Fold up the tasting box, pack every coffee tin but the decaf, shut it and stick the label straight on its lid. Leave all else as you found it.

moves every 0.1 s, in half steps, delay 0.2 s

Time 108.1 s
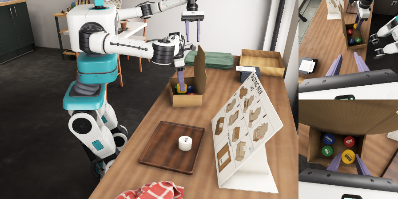C528 R542658567517599501502500400052e512583494 L564609633501587450400500498050e493574684

R501544499500500500512
R499524499
hold
hold
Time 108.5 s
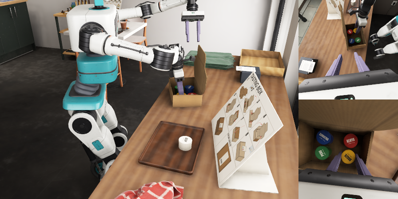C528 R542669567517599501502500400054e512587495 L564609634501587450400500498050e493574684

hold
hold
R500468500
R500434497500500500503
R501410489
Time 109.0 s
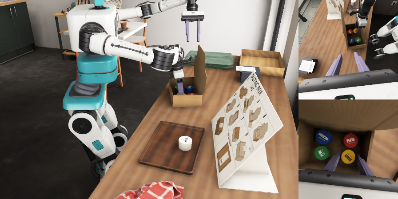C528 R542666567517599501502500400064e512586495 L564610634501587450400500498050e493574684

R498404474500498500510e494448470
R500420446503494500500
R502442419507486502492
R511452414514470504500
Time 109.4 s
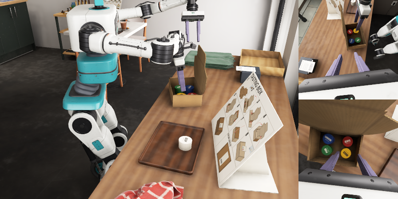C528 R542647561518598502504502400074e510577486 L564609634501587450400500498050e493574684

R521452422521454505483
R523450428525448507500
R523448430527446506476
R528452439524446503500
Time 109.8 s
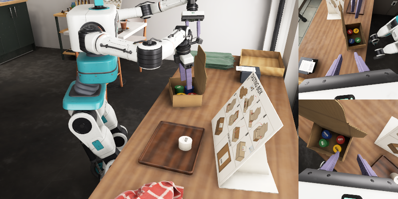C528 R545637545512598518529514405066e500575470 L564609633501587450400500498050e493574684

R532458452520446498500
R531468472515446489500
R530480486511446479500e503498503
R531486496508446474500e505498506
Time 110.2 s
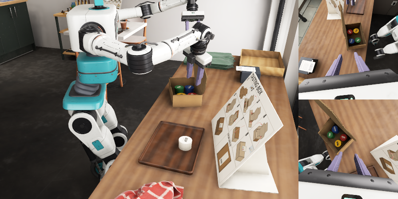C528 R551627532500592538563529428050e492576462 L564609633501587450400500498050e493574684

R533486500507446472500e514498512 L499504499
R534486502506448473500 L500518492
R535484503507450475500 L501530483
R531486502507456478500 L501534477
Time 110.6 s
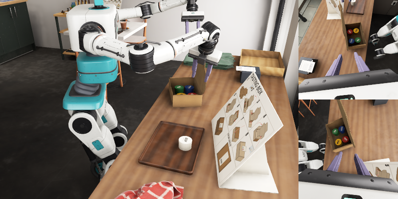C528 R558624531500590544591519462050e494576463 L564610633501587450400500498050e493574685

R525492501507462480500 L500536479
R521494502504470483500 L499532482
R515494502502476487500 L501524486
R508496500502488493500 L500512492
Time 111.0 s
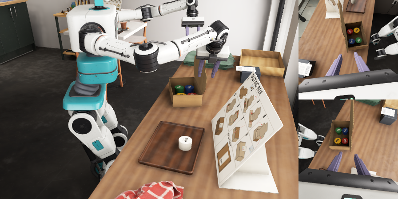C528 R565621532499587549600504494050e498577468 L564618629501587450400500498050e494578684

L501504499
hold
R500500500500500500500
hold
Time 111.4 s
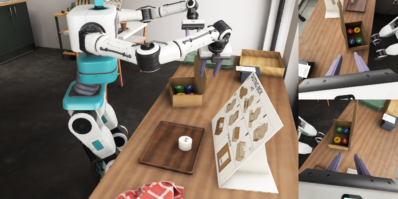C528 R566620532499587550600500502050e499577469 L564620627501587450400500498050e494580684

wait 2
R499530517 L501528483
R500560535 L500560465
R501576543 L501576456e503530489
R501574543 L501574456e502530487
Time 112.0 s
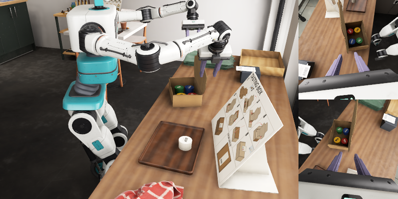C528 R566625535499587550600500502050e500580470 L564625625501587450400500498050e494583683

R498564537 L500564462e504528486
R499550528500500500460 L501550472500500500460
R499526517500500500460 L499528484500500500460
R501508504500500500460 L499508496500500500460
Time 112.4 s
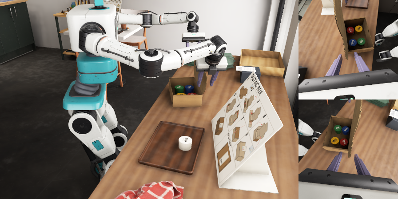C528 R566638542498587550600500502050e501585473 L564638617501587450400500498050e495588680

R500500500501500499465 L500500500499500499460
L501498501500500500478
hold
hold
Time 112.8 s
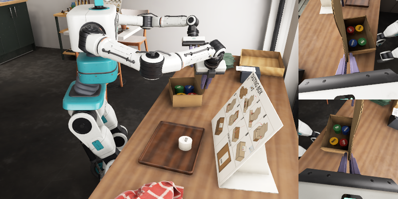C528 R566642545498586550600500503010e502586474 L564642615501587450400500498009e495589679

hold
R499500499500504500500 L499500499500496500500
R494500500497524500500 L493500498500476500500
R487500501497546500500e465492456 L485502498500454500500
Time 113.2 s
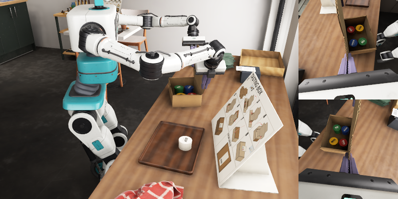C528 R566642545499586550600500502002e501586473 L564642615501587450400500498002e495589680

R479500503499560501500e461484451 L480502496500440500500
R478500506499568501500 L478500493500432500500
R480500510500572500500 L479502489500428500500
R478502512500572500500 L479502486499430499500
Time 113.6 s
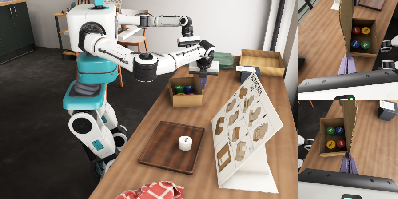C528 R563642545514586548596499472002e495585465 L562642614517587453405501468002e488590688

R481502515500572500500e503518506 L481502485499430499500
R484502518500572500500 L484502482499428499500
R486504518501572499500 L487504480499428499500
R489504521501572499500 L488504478497428497500
